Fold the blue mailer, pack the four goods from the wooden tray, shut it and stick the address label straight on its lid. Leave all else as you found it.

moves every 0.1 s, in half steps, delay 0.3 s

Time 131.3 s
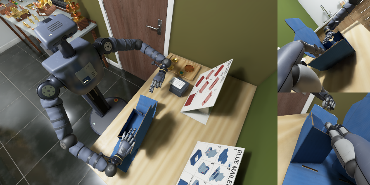C557 R460742303521580556549442565028t552605574i527643597m504654602r482645597l460624582e374704294 L510718393472582450540557572096t515512623i523396625m506393625r490460566l479460560e482687488

R499520502t499499502l499498503
R497520500t498500502l499497503
Rt497500502l499497504
hold
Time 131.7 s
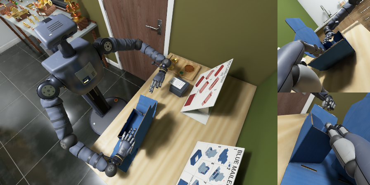C557 R460742303521580556549442565029t552605574i527643597m504654602r482645597l461624583e374704294 L510718393472582450540558572096t515512623i523396625m506393625r490460566l479460560e482687488

Rt499499502l499497504
Rt499499502l498497503 L503502497
Rt500499501
hold
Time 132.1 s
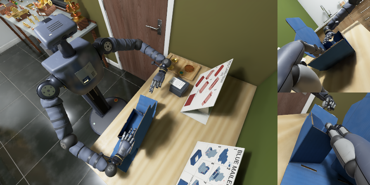C557 R460742303522580555548442566028t551605575i527643597m504654602r482645597l461624584e374704294 L510718393472582450540558572096t515512623i523396625m506393625r490460566l479460560e482687488

R497520497l499497503
R497520495
R495520493t500499502
Rl499497503
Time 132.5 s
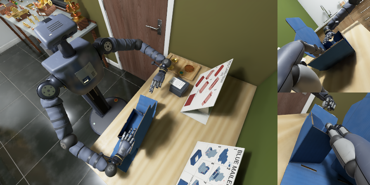C557 R460742303522581555548442566028t551605574i527643597m504654602r482645597l460623585e374704294 L510718393472582450540558572096t515512623i523396625m506393625r490460566l479460560e482687488

R497520497
hold
hold
Rl498498502 L497510495
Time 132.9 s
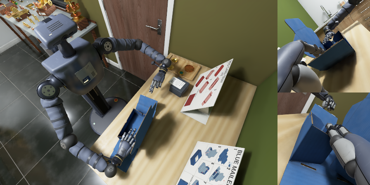C557 R460742302522581555548442566028t550605574i527643597m504654602r482645597l460622585e374704294 L510718393472582450540558572096t515512623i523396625m506393625r490460566l479460560e482687488

L491522490500498500500
L482538485500496500500
L477548478500496500500
Rl499498503 L476544470497498503500
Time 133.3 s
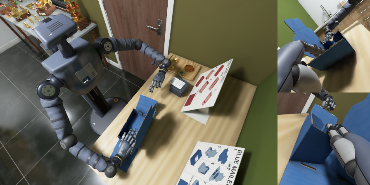C557 R460742302522581555548442566028t550605574i527643597m504654602r482645597l460622586e374704294 L510718393472582450540558572096t515512623i523396625m506393625r490460566l479460560e482687488

L481532463493498505500t500497501i501501500m500503500
L482510459486500507500
L480486458484500507500t500495501i500503500m500504500
Rt501499501 L479468454489500507500t500493502i500498500m500501501e503510487
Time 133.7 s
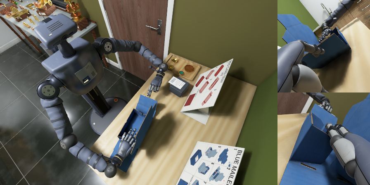C557 R460742302522581555548442566028t550605574i527643597m504654602r482645597l460623585e374704294 L505727389473581448538559572096t515512623i523396625m506393625r490460566l479460560e479692487

L477458447t500486503i500501501m500505501r500500497l500500498e513498487
L475458440500500500500t501475502i500507501m500510500
L472464437t501474501i499511502m500512500r500500497l501500497
L468478435t501474498i499512501m500512499r500500497
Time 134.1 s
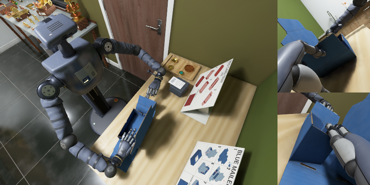C557 R460742302522581555548442566028t550605575i527643597m504654602r482645597l460623585e374704294 L500725379469574441534567566092t515507624i523402627m506397626r490460566l479460560e478698483

Rt501500500 L470492433t501483497i500507499m500509499r500500497l501499498
L472504437t499513498i502498497r500500502l500500502
L475510443i502496495m501501500r500499504l500500502e505514465
L478514451t499522500i501490496m501496501
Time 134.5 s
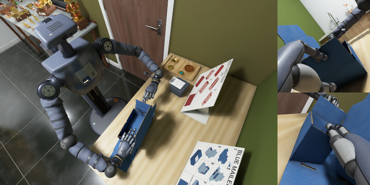C557 R460742302522581555548442566028t550605575i527643597m504654602r482645597l460623585e374704294 L493717367469574441534567566050t516478626i522415629m506410626r490460563l479460557e481699477

L482514459t500508499i501494497m500498500r500500502l500500502
Rt500499501 L486516467
L489516473t500497500i500504501m500502500l500501501
L492514478504500498500t500493500i499507502m500503500r500500499
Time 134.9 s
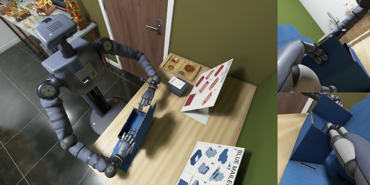C557 R460742302522581555548442566028t551606574i527643597m504654602r482645597l460623585e374704294 L487718355469574441534567566061t515490625i524414625m506414625r490460565l479460558e482702469

Rt501499502 L495512481509500495500t500495500i499508501m500503500r500499500
R494520501 L496508483518500491500t500495500i500507501m500504501r500499500
L496506486526500488500t500497500i500505500m500503501r500500501
L497504487528500485500t500492499m500503500r500500499
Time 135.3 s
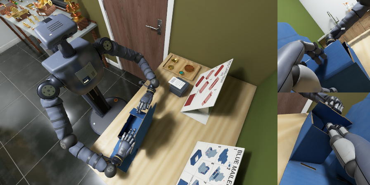C557 R460742302522581555548442566028t550606574i527643597m504654602r482645597l460623585e374704294 L484721349469575441535566566059t515490624i524414625m506417625r490460566l478461559e482704465

Rt500499501 L497504487528500485500t501480497i499509499m500508499r500500497l501499498
Rt501499501 L497504487529500487500t502471493i499514498m500513497
Rt501499501 L499506489529500487500t500504501i500501500m500502501r500500501l500500501e531466472
Rt503498501 L497506487528500485500m500497502
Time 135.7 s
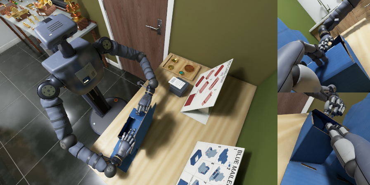C557 R460742302522581555548442566028t550606575i527643597m504654602r482645597l460623585e374704294 L483722347476586454540552576047t515484624i524421625m506422625r490460566l478461559e488699462

L497508487530500483500t499510501i501494501m500494502
Rl498497503 L498514490531500484500t499505500i500498500m500495502
Rt502499501 L498516493533500486500t500496500i500504500m500501501
Rt501499501 L499516494530500486500m500503501
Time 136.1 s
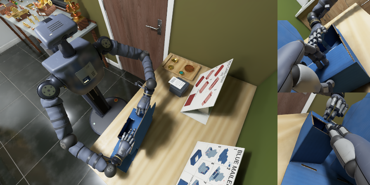C557 R460742302522581555548442566028t550605574i527643597m504654602r482645597l460623585e374704294 L483723346486595473544530585036t516478624i523426625m506428624r490460565l478461559e495692456

L499516494527500486500i500504500
L501516496526500488500t500494499m500502500l501500499
L501516496525500489500t500495499r500500498l501500498
L503516500516500493500
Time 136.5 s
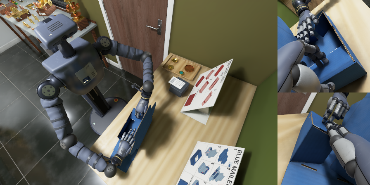C557 R460742302522581555548442566028t550605574i527643597m504654602r482645597l460622586e374704294 L483725346498600495546506589037t515479624i524428625m506427625r490459566l478461560e498687446

Rl499498502 L503516503r500500498l500500498
L505516504
L505516504r500500499
L506512505492500506500
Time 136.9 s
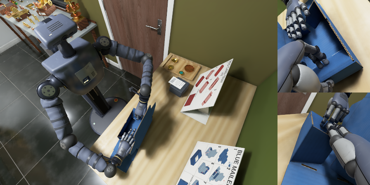C557 R460742302522581555548442566028t549606574i527643597m504654602r482645597l460622586e374704294 L483727346506599511545488588031t515475624i524429625m506429625r490459564l479461558e500685439

Rl499498502 L506510508483500512500t500497500i500503500m500504500
Rt501499502 L507508511477500512500
L506508508477502512500m500504499
L506506505485502508500t500497500i500504499m500504499
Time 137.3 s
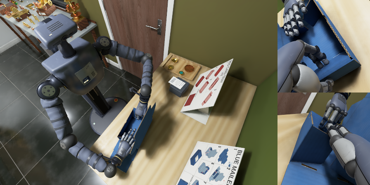C557 R460742301522581555548442566028t549606574i527643597m504654602r482645597l460623585e374704294 L483729347505600509545490589030t516473623i524429625m506428625r490460563l479461557e499686441

Rt501499502 L505504504493500505500i500505499m500505499
L503502503489500507500
R499520502 L505502504481500510500t500498500
Rt501498502 L505502507479500513500t500497499i499505499m500505499
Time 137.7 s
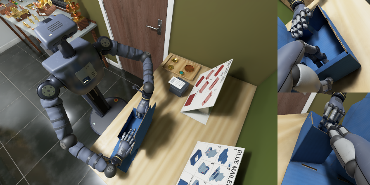C557 R460742302522581555548442566028t549606574i527643597m504654602r482645597l460622585e374704294 L484730348498600494546506589026t516470623i524429625m506429625r490460563l479461557e497689449

R499520502t500499502 L505502507477500512500t500496499i499506499m500506499r500499499l500499499
Rl500498503 L506504505477500512500t500495498i499506499m500506498
Rt501498502 L506504505477500512500t500494499i499506499m499506498r500500499
L507502504485500508500t501494499i499507499m499507498r500500499l501500499
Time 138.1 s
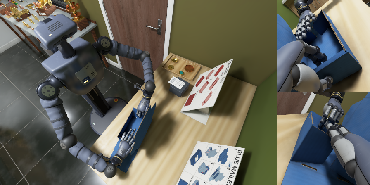C557 R460742302522581555548442566028t550606574i527643597m504654602r482645597l460623585e374704294 L484730349491598482545520587021t516468623i524431625m507431625r490460563l479461557e495692455

Rl499497503 Lt501494499
Rt502499501l498498502 Lt501493498i500508498m500507498r500500499
Rt501499501l498497502 Lt501491497i500508498m500507497r500500499l500500499
Lt501490497m500507498
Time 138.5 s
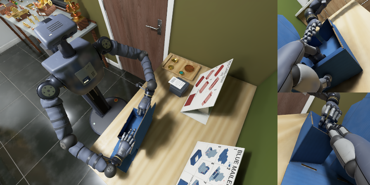C557 R460742302522581555548442566028t550605575i527643597m504654602r482645597l461623585e374704294 L484730349484594469543535583015t515464622i523434625m506434625r490459562l479460556e491695460

Lt501490497i499507499m500507498r500499499
Lt501489496i499506498m500506498r500499499
Rt501499502l499499501 Lt501488496i499507498m500507498l500499499
L503500497499500502500t501486494i499508497m499508497r499500499
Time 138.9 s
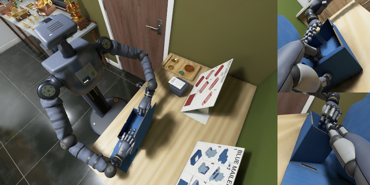C557 R460742302522581555548442566028t550605574i527643597m504654602r482645597l460622585e374704294 L484730349484593468543536583008t516462622i524439624m506438624r490459561l479460555e491695460

Rl499500501 L503502500492500504500t501485494i499509497r499500499
L504502501485500508500t501483493m499509496r500500499l500500499
L506502502481500510500t501482493i498510497r500499499
Rl499496505 L505502504480500512500t502481492i498511496m500511495r500499499
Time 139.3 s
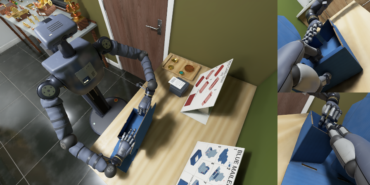C557 R460742302521581555549442566028t550606574i527643597m504654602r482645597l460622585e374704294 L484730349483593467543537582005t516460622i524440624m506440624r490458560l478459554e491695460

L503502503486500507500
Rt500498502 L503500500495500503500t502480491i498514495m500512494r500500499l501500499
hold
Lt502478490i497515495m499513494r500500499
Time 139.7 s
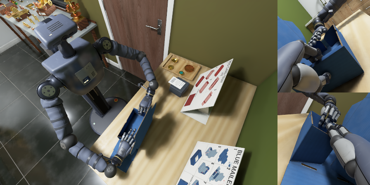C557 R460742301522581555548442566028t550606574i527643597m504654602r482645597l460624584e374704294 L485731350477586455540550577005t515460622i524439625m506440625r490458559l478459553e487699463

Rt501499502
Rt503498502 L500504497508502496500t502479491i497514495m498512494r500499498l500499499e515484494
Rt502499502 L498508493520502491500t502482492i498513495m498511494
L498514490527502486500t502484493i498512496m499510495
L498520490527500486500t502485494i498510497
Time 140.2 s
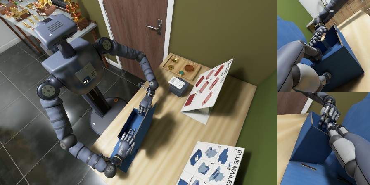C557 R460741301522581555548442566028t549605575i527643597m504654602r482645597l460623585e374704294 L485731350477587456540550577005t516460622i524439625m507440625r490458558l479459552e486700464

Rt501499501l499497503 L499522492522500489500t501486495m500509497
L498524493519500493500t501487495i498509497m500508497
L498528490522500492500t501486495
L496530489526502490500t501487495
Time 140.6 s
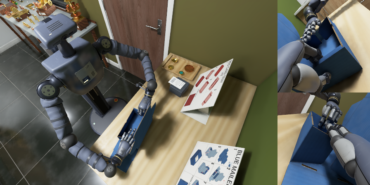C557 R460741302522581555548442566028t550605575i527643597m504654602r482645597l460623585e374704294 L485731349487595472544531584004t516460622i524441625m506440624r490457555l478458551e492693460

R496520492 L496532489526502490500i499508497
R493516486 L499534492522500495500
R493514484 L499532494514500499500
R493510484t502499501
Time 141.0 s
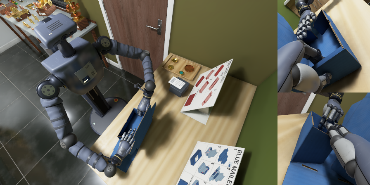C557 R459742302521581555549442566028t549605575i527643597m504654602r482645597l460622586e374704294 L485731349494599484546517587004t516461623i523442624m507442624r490457555l478458551e495691455

R496500489t502499500l500499501 L500526497502500504500
R499486492 L501522498498500506500
R496462489499504504500t503500500 L503516500495502509500
R491440482495510506500 L503512500494502508500
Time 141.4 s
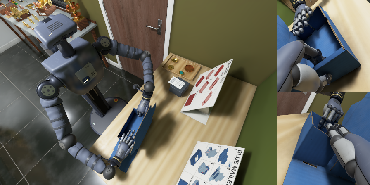C557 R458741299521581555549443566028t549605575i527643597m504654602r482645597l460622586e374703293 L485731349497599490546511588004t516462623i523443624m507443624r490457555l478458551e497689451

R481452473487518510500t504500499l500501499 L503512503496502505500
R473476464483522512500l500502498 L505512504499504504500
R473490467484522510500e441480480 L505512504500506503500
R479494475488518508500t501499500 L505512504502504501500
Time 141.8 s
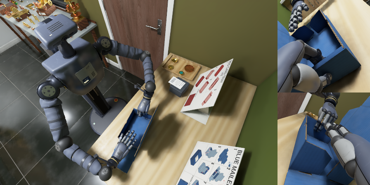C557 R456732296520583551555447565029t553604575i527643597m504654602r482645597l460621587e369701290 L485731348493599485547517587004t517462623i523442624m507443624r490457556l478458551e496690454

R483498483489514507500t501499500 L508512506503502503500
R483498483489514507500t500499500 L508512506502504501500t500487495i498508497
R481496482489516507500 L506512505502504501500
R480496481489516507500 L505512504502504501500
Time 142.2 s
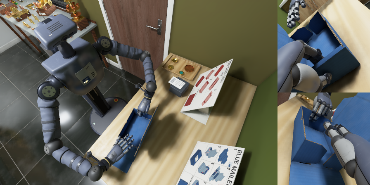C557 R450730289521590538568459561029t555604574i527643597m504654602r482645597l460623585e356697286 L485731349492598484550518585004t517461623i524441624m507442624r490457556l478458551e496690454

R480498483489514507500t499501500 L506512505502504501500i499509497
R480498486491514508500 L506512505503504500500
R480496483491516508500 L506512505504504501500
R480496483488516508500t501500500 L506512505503504503500
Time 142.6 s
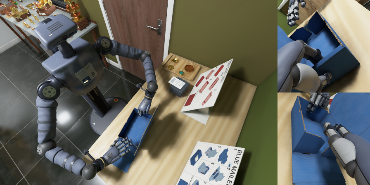C557 R446729285520594528576467556030t555603574i527643597m504654602r482645597l460623585e348695285 L486731349491598484552518583004t517461623i523441624m507442624r490457556l478458551e496690454

R480498483488514508500t501500500 L505512507502504501500
R478498482491514508500 L505512507502504501500
R472496477487520510500 L505512507502506501500
R466494472484524513500t501499500 L506512505503506500500
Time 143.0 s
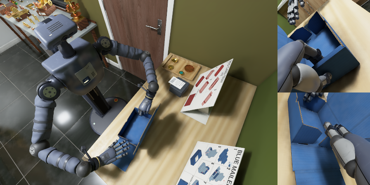C557 R441728281517597518584476549029t555604574i527643597m504654602r482645597l460623585e341691283 L487731350491598485555518582004t517461623i523441625m507442624r490457556l478458551e496690453

R472496477485520511500 L506512505503504500500
R482498485491512508500t499500500
R492500494496506505500t499500500 L505512504502502501500
R498500499499502502500
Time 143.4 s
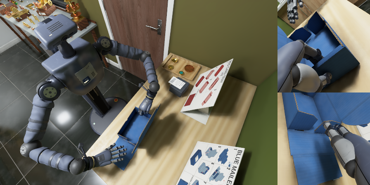C557 R434727275511599506592488537030t556604574i527643597m504654602r482645597l460623585e333684282 L487731350490598485558518580004t517461623i523441625m507442624r490457556l478458551e496690453

Lt499488496
hold
hold
hold
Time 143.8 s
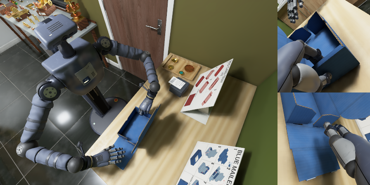C557 R432727274509600502594491533030t555604574i527643597m504654602r482645597l460623585e330682282 L488731351490598485559518579004t517461623i523441625m507442624r490457556l478458551e496690453

hold
R500498500
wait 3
Rt502499501i499499502m500499501
Rt517484510i496492509m500481515r500494506l500499501
Rt522456528i492481517m499432522r502461522l501485511
Rt504427543i491473521m501400491r505414510l510443517
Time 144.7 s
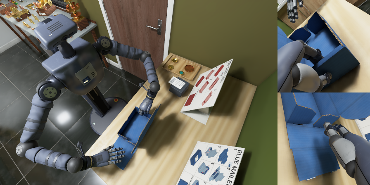C557 R432727274509600502594491533030t555604574i527643597m504654602r482645597l460623585e330681282 L488731351490598485559518579004t517461623i523441625m507442624r490457556l478458551e496690453

Rt462411541i493475516m502416460r507406467l518421489
Rt441424523i496480510m503460456r506439448l515438464
Rl514474463
Rt477480497m500498493l505497480
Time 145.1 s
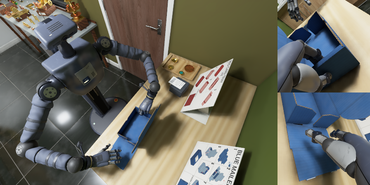C557 R432727274509600502594491533026t577564600i519626613m503584623r484601620l463601599e330681282 L488731351490598485559518579004t517461623i523441625m507442624r490457556l478458551e496690452

Rt491493498m500499494r500500496
Rl500500496
Ri500504499l500500498
Lt498489496
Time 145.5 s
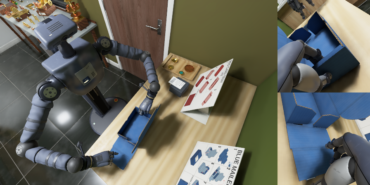C557 R432727274509600502594491533068t519490624i515602625m506544579r490540568l478539564e330681282 L488731351490598485559518579004t517461623i523441625m507442624r490457556l478458551e496690452

R504502501501498498500t500507501i500492500
R512502502503494497500t500515501i500489501
R520502504506488492500t500515499i500487500
R532504506512480486500t500512494i500487489
